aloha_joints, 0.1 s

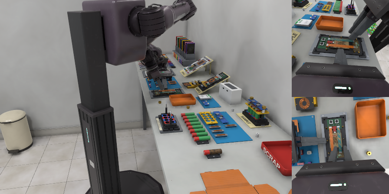R joints 99 -13 -123 112 -74 -13 69, 322 -1 903, 31 -21 -93, -56 -83 0, 19. L joints 77 33 -120 82 -29 49 -154, 389 33 874, -46 -72 -52, -84 55 0, 0. Torso joints 800. Base. Camera -562 -950 1391, 58 72 -39, 77 -64 -3
[1.347, 0.570, -2.098, 1.431, -0.513, 0.849, -2.682, 0.00, 1.734, -0.230, -2.149, 1.962, -1.297, -0.231, 1.196, 0.18, 0.800, 0.000, 0.000, 0.000]

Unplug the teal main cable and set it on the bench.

[1.314, 0.546, -2.089, 1.437, -0.495, 0.826, -2.673, 0.00, 1.696, -0.242, -2.188, 1.932, -1.271, -0.263, 1.186, 0.18, 0.800, 0.000, 0.000, 0.000]
